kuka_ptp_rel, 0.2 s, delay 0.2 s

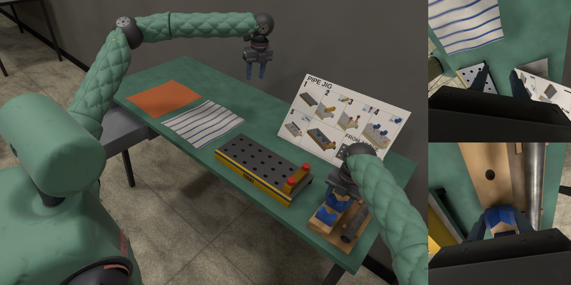R joints 109 41 -109 96 103 -82 37, 826 -196 918, 0 0 -100, 27 -96 0, 56. L joints 127 44 -117 82 115 -93 108, 861 348 1130, 0 0 -100, 96 -27 0, 46. Torso joints 514. Base. Camera 141 -471 1665, 42 64 -64, 85 -52 4

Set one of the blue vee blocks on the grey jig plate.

R: PTP_REL {A1 0.98, A2 -0.04, A3 1.05, A4 -0.42, A5 0.91, A6 -1.69, A7 -0.21}
R: GRIP(45.8)
